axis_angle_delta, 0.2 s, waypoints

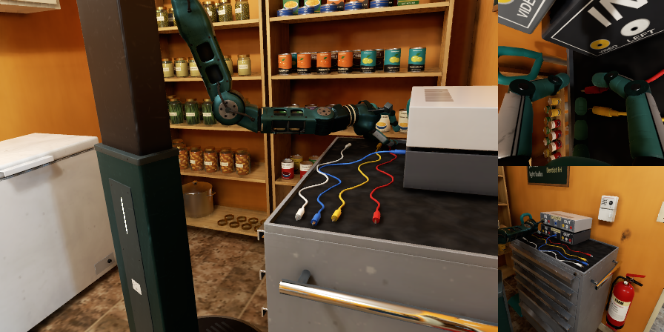R 529 -362 995, 73 -39 -56, -50 26 -83, 36, tips 0 -26 152, 23 13 152, -23 13 152. Base. Camera -536 -844 1272, 66 69 -30, 71 -70 -5

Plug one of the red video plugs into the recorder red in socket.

position: 0.5 -0.2 -1.0; gripper: 3.6; thumb: 0.0 0.0 0.0; index: 0.0 0.0 0.0; middle: 0.0 0.0 0.0
